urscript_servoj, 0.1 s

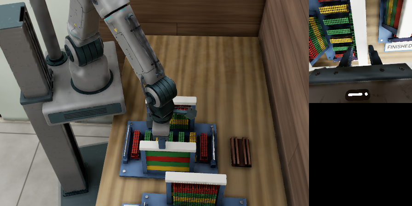R joints 66 20 7 119 -3 42 -43, 268 -369 1004, 0 1 -100, -25 -97 -1, 38. Torso joints 564. Base. Camera 166 -1020 1928, 8 65 -75, 98 -18 -4
servoj([1.1580, 0.3470, 0.1168, 2.0698, -0.0556, 0.7352, -0.7541])
rq_move(166)
set_torso([0.564])
set_base([0.000, 0.000, 0.0000])

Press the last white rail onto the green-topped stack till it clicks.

servoj([1.1631, 0.2448, 0.1210, 2.0867, -0.0371, 0.8211, -0.7680])
rq_move(92)
set_base([0.000, 0.000, 0.0004])
